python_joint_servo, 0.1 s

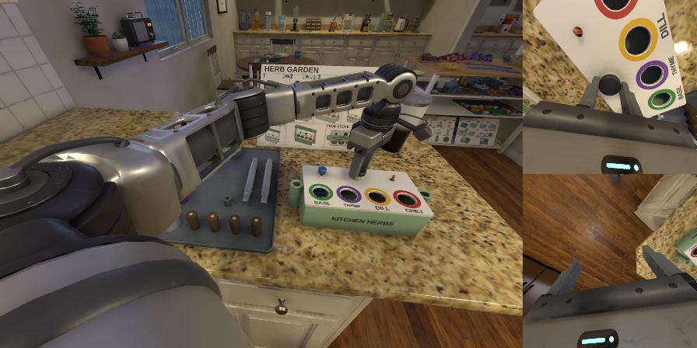R joints 152 57 -126 97 -57 105 -145, 379 -319 340, 0 0 -100, 0 100 0, 110. L joints 84 27 -76 65 80 -97 121, 565 182 112, 0 -1 -100, -100 10 0, 36. Torso joints 471. Base. Head 46 40. Camera 99 61 439, 53 55 -64, 72 -69 0
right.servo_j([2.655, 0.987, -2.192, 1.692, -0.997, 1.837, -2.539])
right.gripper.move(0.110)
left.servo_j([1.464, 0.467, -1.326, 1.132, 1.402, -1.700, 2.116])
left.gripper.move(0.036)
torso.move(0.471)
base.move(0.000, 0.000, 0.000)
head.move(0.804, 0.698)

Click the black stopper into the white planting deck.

right.servo_j([2.656, 0.988, -2.192, 1.693, -0.997, 1.838, -2.539])
left.servo_j([1.470, 0.462, -1.324, 1.122, 1.406, -1.713, 2.113])
left.gripper.move(0.026)
